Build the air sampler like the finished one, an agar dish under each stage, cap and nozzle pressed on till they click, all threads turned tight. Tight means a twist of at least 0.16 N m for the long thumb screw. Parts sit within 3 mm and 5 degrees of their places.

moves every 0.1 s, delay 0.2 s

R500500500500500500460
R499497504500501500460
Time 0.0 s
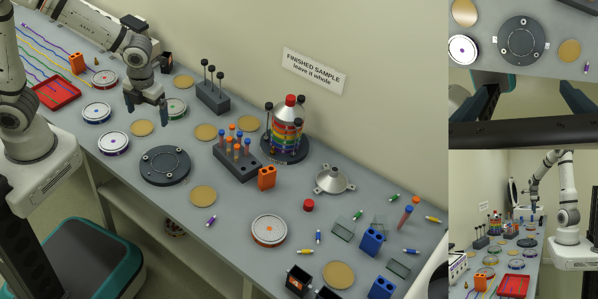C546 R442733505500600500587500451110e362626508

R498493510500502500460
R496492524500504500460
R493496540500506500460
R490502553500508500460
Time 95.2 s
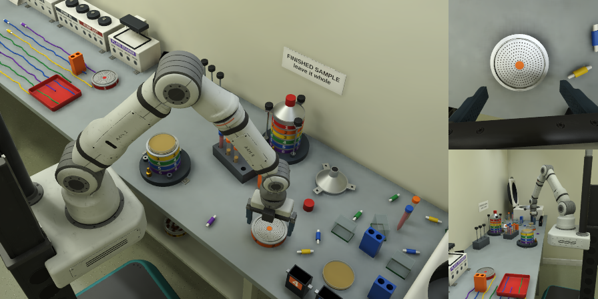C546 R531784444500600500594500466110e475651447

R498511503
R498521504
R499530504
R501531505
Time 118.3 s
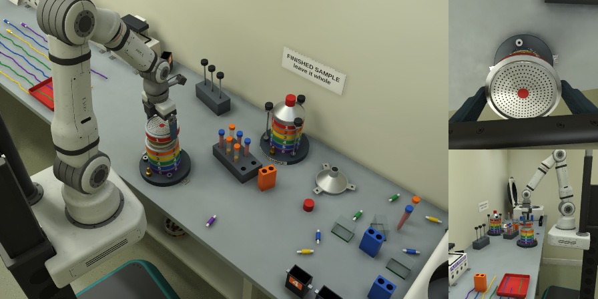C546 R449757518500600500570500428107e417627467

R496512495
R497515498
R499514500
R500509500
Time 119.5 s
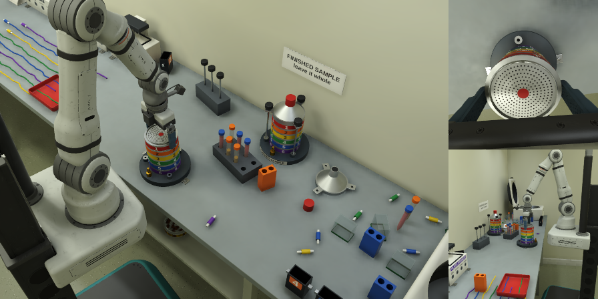C546 R447765516500600500569500428107e421628473

R500489500
R501481499
R502476499500499500500
R510469498500498500500
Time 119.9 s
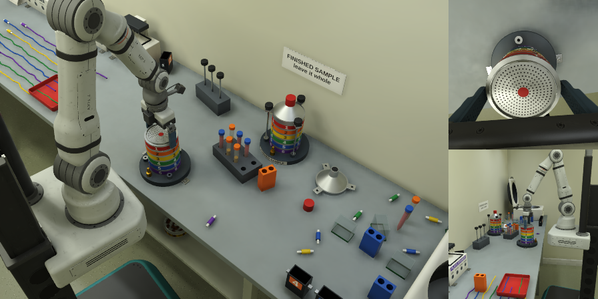C546 R447763516500600500569500428110e420628471

R522461497500496500500
R538459495500493500460
R551463494500490500460
R560470493499489499460
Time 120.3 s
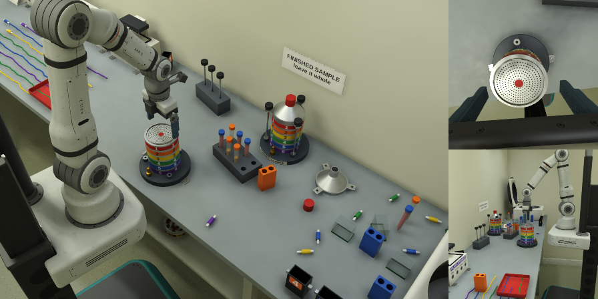C546 R453749515500600500572501431110e414625460

R564476492499488499460
R566481492500487499460
R568486492500487500460
R569490492499487499500
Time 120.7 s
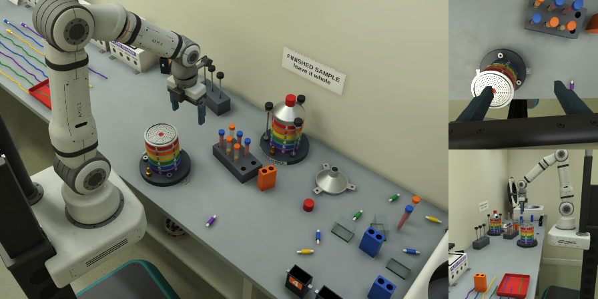C546 R477737513500600500583500443084e421626462

R569494492499487499500
R569498492500487499500
R570501492500487499500
R570504492500487499500
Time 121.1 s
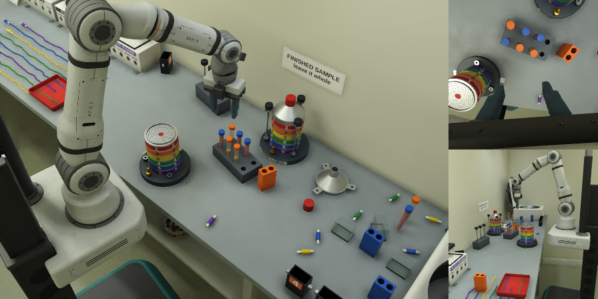C546 R505733509499600500591500460049e437631467

R569507492500487499500
R568511492500487499500
R568514492499487499500
R567518493499487499500
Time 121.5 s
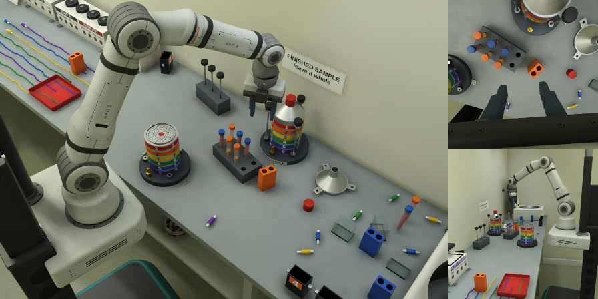C546 R533734506500600500597501477049e457641471

R566523493500487499500
R564528493500488500500
R562534494500489500500
R557542495500490499500
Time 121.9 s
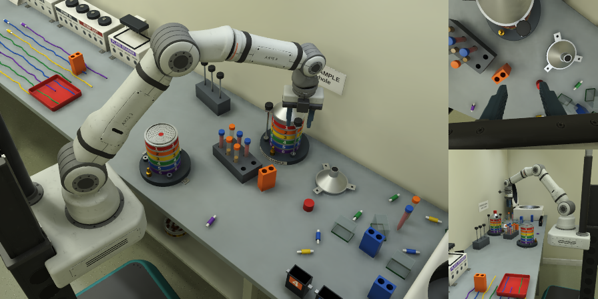C546 R560741503500600500600500495049e478659474

R550549495500490499500
R540553496500492499500
R528556498500495499500
R517550500501497499500
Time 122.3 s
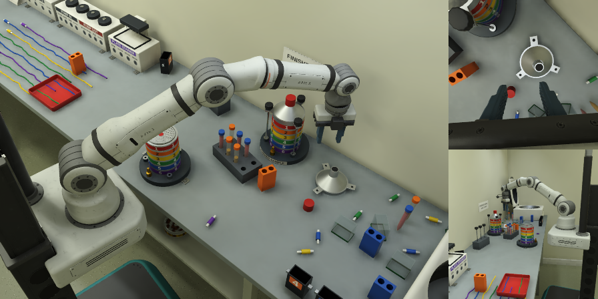C546 R582758500499600499600501509049e496686475

R508537500
R503522500
hold
hold
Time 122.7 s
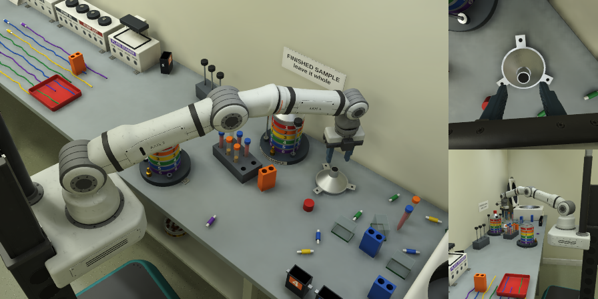C546 R588776500500600500599500513049e500699475

R500500501
hold
R500505500
R499513500500499500500
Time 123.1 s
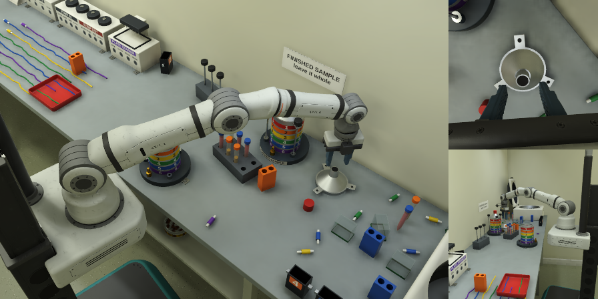C546 R588777500500600500599500513049e500699475

R499521500
R499524501
R500522501
R500518500
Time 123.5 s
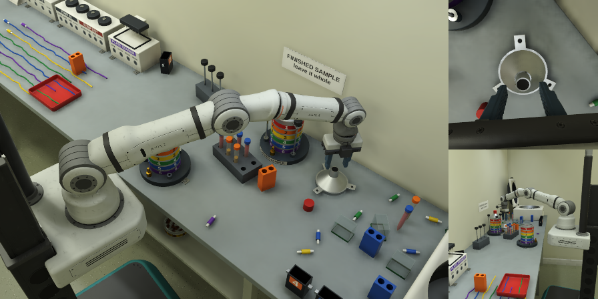C546 R588783500500600500599500514049e501702476

R500511500500500500460
R500505500500500500460
R500501500500500500460
R500500500500500500462
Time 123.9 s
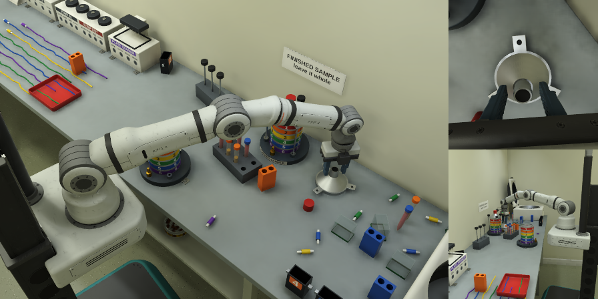C546 R588789500500600500599500514042e502705476

hold
hold
R500495500
R500488500
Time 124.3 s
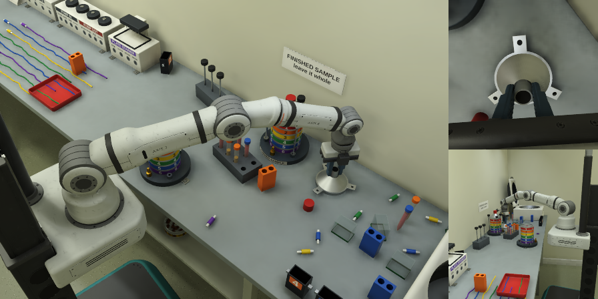C546 R588790500500600500599500514026e502705476

R500475500
R499462499
R497449500
R493440500500501500500
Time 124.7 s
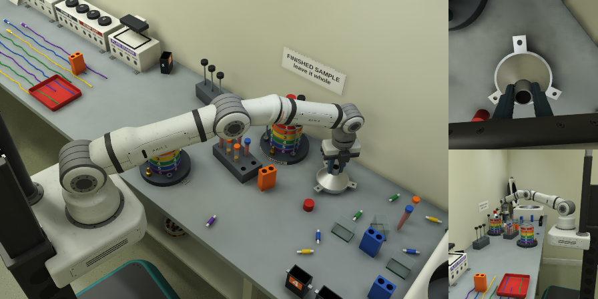C546 R588783500500600500599500514026e501701476

R487436502500502500500
R480437502500503500500
R471441503500505500500
R463445504500507500500
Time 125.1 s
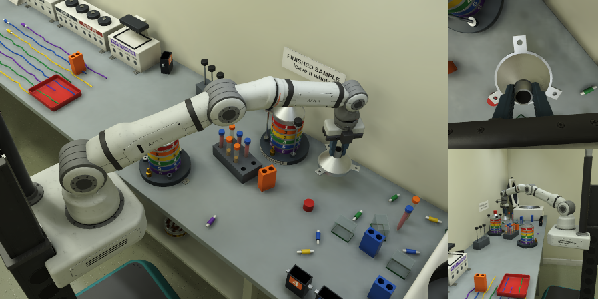C546 R585760501500600500599500512026e495684475

R455450506500508500500
R450457507500508501500
R446463507500509501500
R443468507500510501500
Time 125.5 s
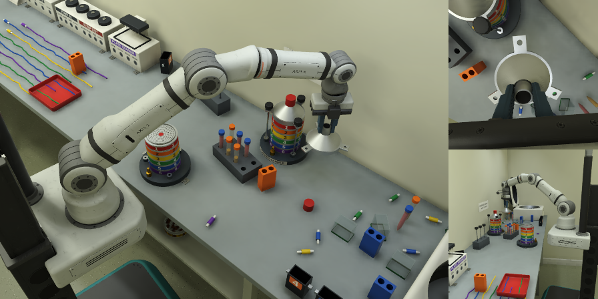C546 R569738503501600500600499502026e479660474

R440473508500511500500
R437478509500511500500
R436482509500511501500
R436485509500511501500
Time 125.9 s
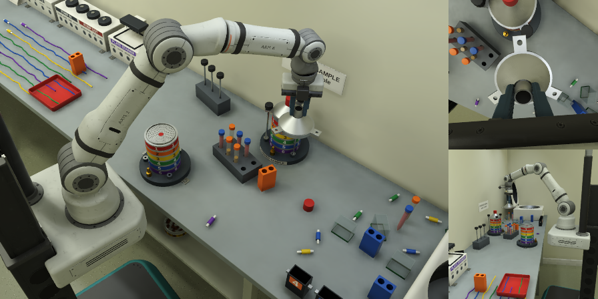C546 R546726505501600500599499488026e459642471

R436489508500511501500
R435493509500511501500
R434496509500512501500
R435498509500512501500
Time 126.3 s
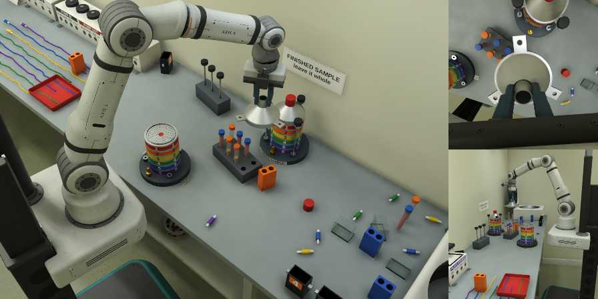C546 R519721509501600500596500473026e438631467

R435501509500511501500
R435505509500511501500
R435508509500512501500
R435511509500512501500
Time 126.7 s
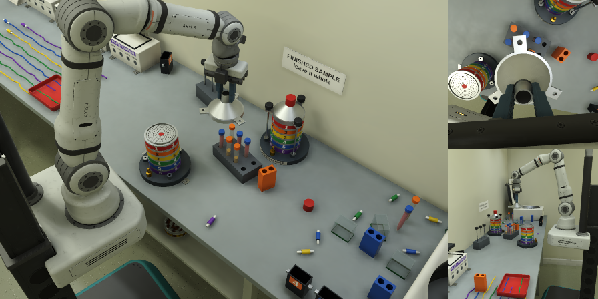C546 R493720512500600500591500458026e421626461

R436515509500511501500
R438521510500510501500
R444526509500510501500
R453531507500509501500
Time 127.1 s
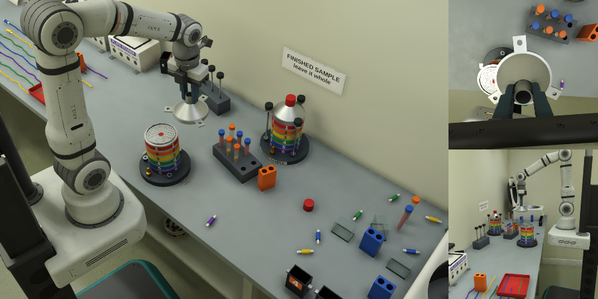C546 R467726515500600500583500444026e410625453

R467530505500506500500
R482526504501503500500
R493517503
R498508501
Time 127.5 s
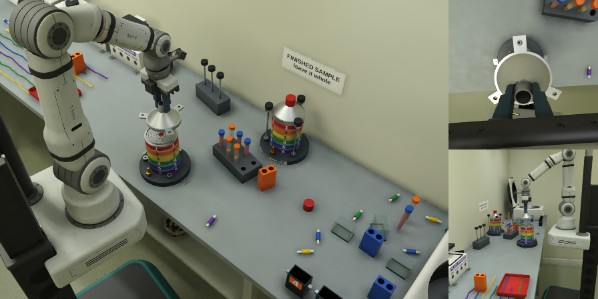C546 R449738517501600500576499436026e409625454

hold
hold
hold
R499504498
